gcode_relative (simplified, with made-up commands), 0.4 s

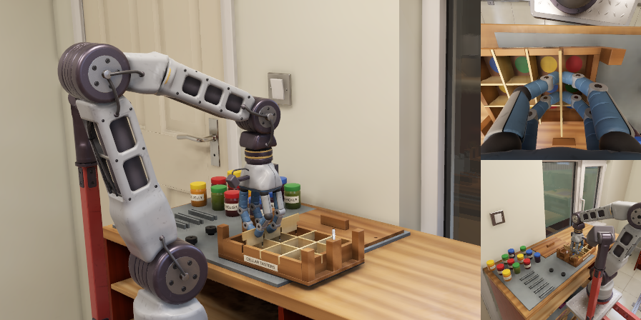R 553 -9 78, 0 0 -100, -14 99 0, 0, tips 19 -7 146, 18 7 146, -18 6 146, -18 -7 146. Base. Camera -418 -1314 601, 56 80 -22, 81 -58 -5

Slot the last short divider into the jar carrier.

G91 G1 X-0.9 Y0.1 Z-2.1
M100 (thumb) -0.9 -0.9 0.2
M100 (ring) 0.0 0.1 1.8
